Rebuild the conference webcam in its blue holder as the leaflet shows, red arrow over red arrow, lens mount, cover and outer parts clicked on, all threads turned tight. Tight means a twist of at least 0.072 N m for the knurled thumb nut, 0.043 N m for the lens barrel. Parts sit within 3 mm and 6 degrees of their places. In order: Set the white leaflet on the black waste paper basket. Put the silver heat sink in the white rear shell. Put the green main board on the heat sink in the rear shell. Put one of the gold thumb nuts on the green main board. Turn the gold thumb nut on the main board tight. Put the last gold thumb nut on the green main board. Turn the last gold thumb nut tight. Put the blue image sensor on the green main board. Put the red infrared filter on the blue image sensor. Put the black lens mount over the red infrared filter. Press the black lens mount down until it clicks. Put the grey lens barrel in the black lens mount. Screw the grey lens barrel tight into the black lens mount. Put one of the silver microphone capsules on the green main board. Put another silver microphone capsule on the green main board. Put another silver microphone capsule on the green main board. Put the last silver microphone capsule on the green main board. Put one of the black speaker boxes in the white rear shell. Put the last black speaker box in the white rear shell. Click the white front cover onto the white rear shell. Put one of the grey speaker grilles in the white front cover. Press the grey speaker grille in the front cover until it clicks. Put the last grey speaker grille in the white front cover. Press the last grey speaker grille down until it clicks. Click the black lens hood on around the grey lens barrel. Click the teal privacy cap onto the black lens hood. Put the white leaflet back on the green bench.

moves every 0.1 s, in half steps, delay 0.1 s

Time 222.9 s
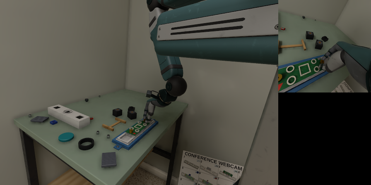C515 R513573401483598497471498596006t512531624i516562625m506544570e515443410

R489498495532406442500i500499500
R490500491542404449500t499499501
R493504486554406454500
R496506482562414461500t503505500i500497500m500500504
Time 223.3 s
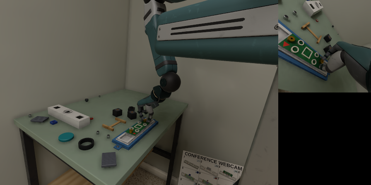C515 R513573401514596522420498560008t511530624i515562625m506544570e510440407

R497506481559432472500t504505500
R497506481546456483500t503503500i500501500m500500503
R497504489500498500500t502506499i501496499m500500499
R496500501455538515500t501510497i501492497m500500497
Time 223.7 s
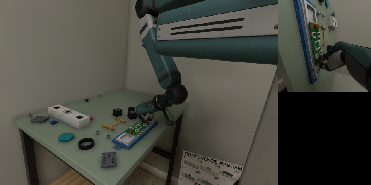C515 R513573400513578561402499522003t514534624i515561625m506544574e505455404

R499498510435568528500t502514495i502488496
R503500511434584536500m500500497
R506502510445594545500m500500497
R508500508455598552500t505513496m500500497
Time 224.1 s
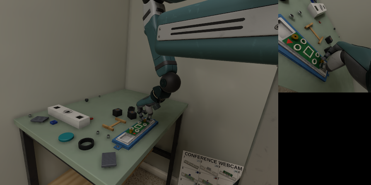C515 R512573400508599509433498574001t511535624i516558624m506544570e511440407

R513502506466598559500m500500497
R514504504475594564500
R513504499486578560500t507513496m500500497
R511504499495558550500
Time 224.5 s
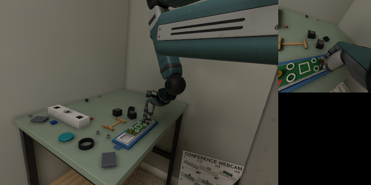C515 R513573400465594498493499600001t512536624i516559624m506544567e516448411

R506504500499532529500m500500497
R501502502501512511500
Rt505512496m500501497
hold
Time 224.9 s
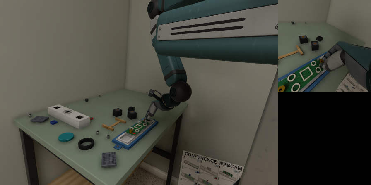C515 R514573400454589503507500600001t514536624i516559624m507545564e517453412

R499500504501498498500t504509498i501492498m500500499
R493500504502474476500t501503499i500497499m500499501
R488498505505446452500t500499500i500501500
R486498505512424439500t499497500i500503500
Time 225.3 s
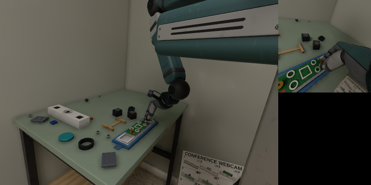C515 R513573400471596497486499599003t515534624i516560625m507544564e516446411

R485498500521410437500
R487498494532404442500
R490500491542404449500i500499500
R495504488554408454500
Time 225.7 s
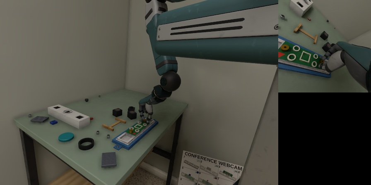C515 R513573401512598516426499567006t514532624i515563625m507544564e510440407

R496506482562414463500t501503500i500497500m500499511
R497506481561430473500
R497506481546456483500t501501500i500498500
R496504491500498500500t501503499i501497499m499501502
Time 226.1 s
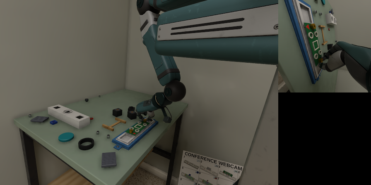C515 R513572401514580558403499525002t515534624i515561625m507543573e505451405

R497500503455538515500t501508498i501492498m500500498
R499500510435568528500t502514496i502489496m500500497
R503500511434584536500m500500497
R508502510443594545500m500500497
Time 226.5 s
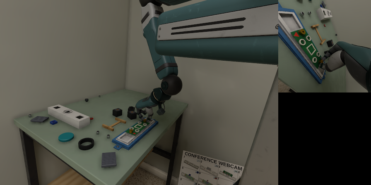C515 R512572400514597520421498561001t512535624i516558624m507543572e509441406

R510502509455598552500t505513496m500500497
R513502506466598559500t507513496i501492498m500500497
R514504502475594564500t505509497i501493498
R513504499486578560500t501503499i500497499m500500501
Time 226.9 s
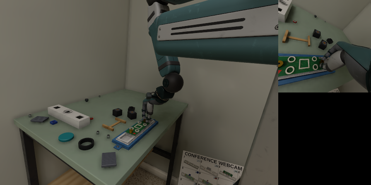C515 R513573400476597496480499598001t512536623i516559625m507544568e515444410

R510504501496552547500t499498500i500500499
R501502502501504502500t499496500i500502499
R493500504504456462500
R489500503513426441500
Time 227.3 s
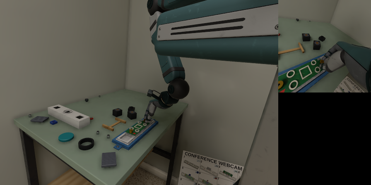C515 R513573401471596497486499599005t512533623i516561624m507544570e516446411

R488498499523412438500i500499500
R489498495532406442500
R490500489541404447500t501498501i500499501m500500501
R493504486554408454500i500500501m500500502
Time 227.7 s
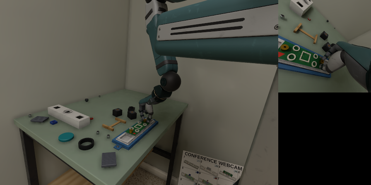C515 R513573401512598516426499567006t511531624i515562624m507543570e510440407

R494506482562414463500t504504501i500499501m500500504
R497506481559432472500i500497500
R497506481546456483500t503504500i500499500
R496504491500496500500t502507498i501493498m500500499
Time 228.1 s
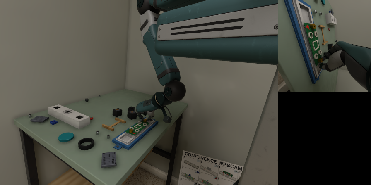C515 R513572401515580558403499525003t514534625i516560625m507543574e506451405

R496500501455538515500t502511496i502489496m500500497
R499500510435568528500t502513496i502488496
R503500511434586538500m500500497
R506500510445594545500m500500497
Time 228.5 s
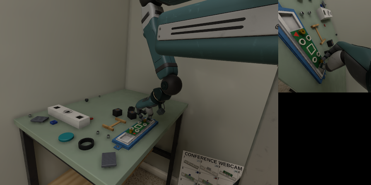C515 R512573401514597520421498562001t512534624i516557624m507544571e509441406

R509502506455596552500t505513496i501491498m500500497
R512502503466598559500m500500497
R514504502475594564500
R513506499486578560500t508512496i502489496m500500497
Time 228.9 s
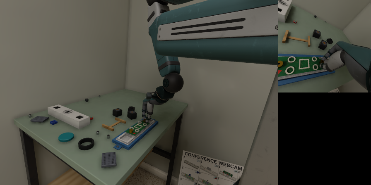C515 R513573400475597496480499598001t511536624i516559625m507544567e515444410

R511504499495556550500t508510497i502490496m500500497
R506504500499532529500t507509498i501491497m500500497
Rt506510497i502490496m500501498
Rt505511496i502489496m500501498
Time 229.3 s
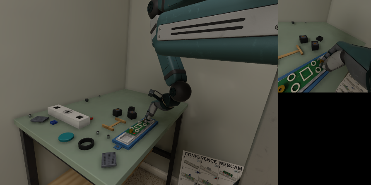C515 R514573400454589503506500600001t514535624i516559625m507544564e517453412

hold
R498500501501498498500t504509497i501492497
R493500504502474476500t501503499i500497499m500500501
R488498505505446452500t500499500i500501500
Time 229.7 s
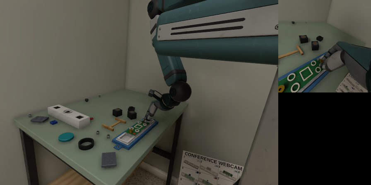C515 R513573400461592500498499600002t515535624i516559625m507545563e516450411

R486498505514424440500t499497500i500503500
R485498500523410438500t499497500i500503500
R487498494532406442500
R490500491541404447500i500501500
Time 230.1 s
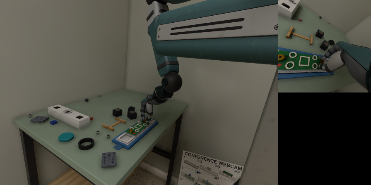C515 R513573401500600502446498584007t514532624i516562625m507545564e513441409

R495504488554408454500
R496506482562414463500t501503501i500497501m499499510
R497506481561430473500
R497506481546456483500t502504500i501496500
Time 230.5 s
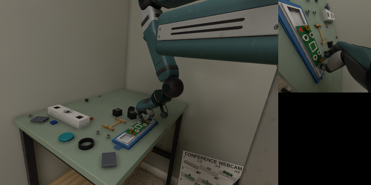C515 R513573401516586549406499534006t514532624i515562626m506543569e507447405

R496504491500498500500t501504499i501495499
R496500499455538515500t501501500i501498500m500500501
R498500508435568528500
R501502511434584536500t502508498i501494498m500500499
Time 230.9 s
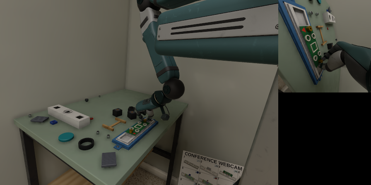C515 R512572400516593534412497547004t514533625i516559626m506544574e507444405

R506504510443592545500t502512496i502489496m500500497
R511506507453598552500t502511497i501491497
R515506506464598559500t503509497i501493498m500500497
R518506503473594563500t504508498i501494498
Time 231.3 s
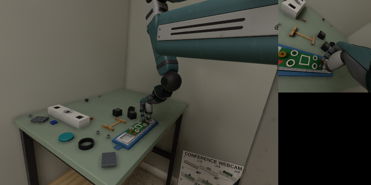C515 R512572401493600499456498590002t512533624i516558625m506544572e512440408

R515508500485578558500t502502499i501498499m500500501
R511506499495552544500t500498501i500501500
R502502501501504502500t500496501i500502500
R495500503504458462500t500495501i499503500
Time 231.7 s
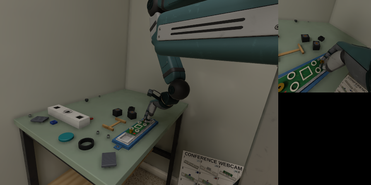C515 R513573400459591501500499600003t513534624i516560625m506544572e516450411

R489500501513426441500t500496500
R488500499523410438500t498496500
R489500495532406442500t498496500
R492502492541404447500
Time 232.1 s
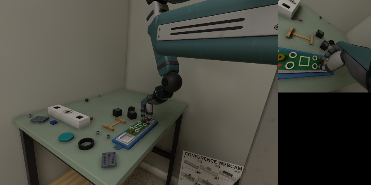C515 R513573401505600506439499579009t513529625i515562625m506544572e512440408

R495504488554408454500
R496506482562414463500t503507500i501496500m500500502
R497506481561430473500t504507499i501496499
R497506481546454483500t503511498i501492498m500500499
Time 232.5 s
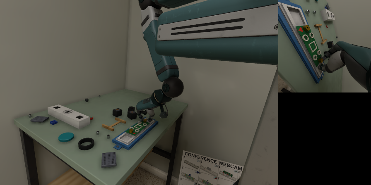C515 R513572401515583554404499529005t514532624i515561625m506544574e505451405

R496504491500498500500t502514496i502487496m500500497
R497500503455540515500
R499500510435568528500t503512496m500500497
R503500511434584536500m500500497
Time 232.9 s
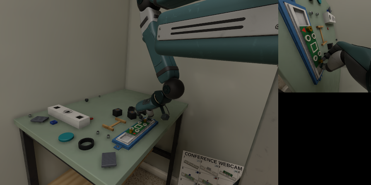C515 R512572401516593534412498547002t512534624i516557625m506544571e507444405

R508502510445594545500t505513496m500500497
R511502507455598552500m500500497
R512504503466598559500
R514504502475594564500t507512496m500500497
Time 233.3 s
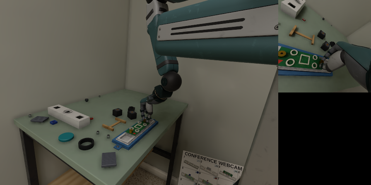C515 R513573401487599497464498593001t512535624i516558625m506544567e514442409

R513504499487578559500
R511506499495556550500m500500497
R506504500498532531500
hold
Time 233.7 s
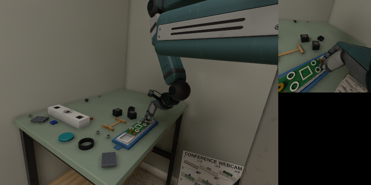C515 R514573400455590502505500600001t514536623i516559625m507544564e517451412

hold
hold
R493500504502474476500t502505499i501494498
R488498505505442450500t499500500i500500501
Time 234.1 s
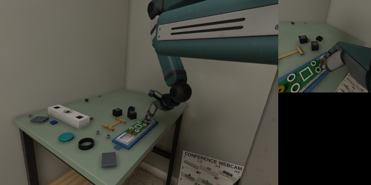C515 R514573400460592501499499600002t515535623i516559625m507544564e517451412

R484496504513422437500t499498500i500502500
R485498500521410437500t500497500i500503500
R487500494532406442500
R490500491542404449500
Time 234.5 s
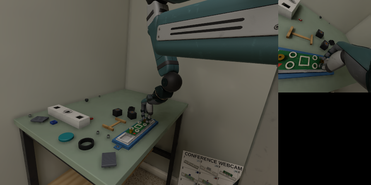C515 R513573401505600506439498579006t514532624i516561625m507544563e512440408

R493504486554406454500
R494506484562414461500t501504501i501496500m500499511
R497508481559432472500t501502500i501497499m500499510
R497508481546456483500t501507499i501492498m500500506
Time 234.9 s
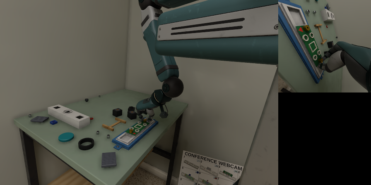C515 R513573401515583554404499529003t515534624i515560625m507543571e505451405

R497504489500496500500t501512496i502487496m500501498
R496500499455538515500t501512496i502487496m500500497
R500498508435568528500m500500497
R504500507434584536500t504513496i502490497m500500497
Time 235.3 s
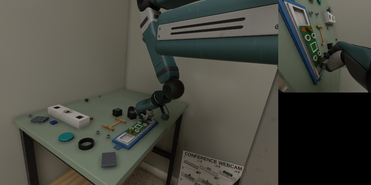C515 R512572401516593534412498547001t512534624i516557625m507543570e507444405

R506502508443594545500m500500497
R509502506453598552500t506512497m500500497
R512504503466598559500
R515504500475594564500t506509498i501493498m500500498
